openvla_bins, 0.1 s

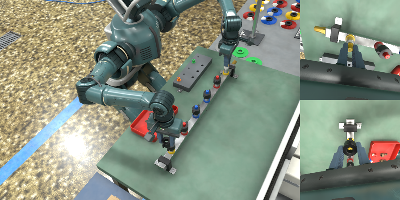R 60 147 983, 11 66 74, -93 -21 32, 31. L 358 -174 1274, 11 66 75, -55 67 -51, 12. Base. Camera 986, -11 -66 -74

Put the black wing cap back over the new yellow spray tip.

128 128 128 128 128 128 1 128 128 128 128 128 128 21 128 128 128
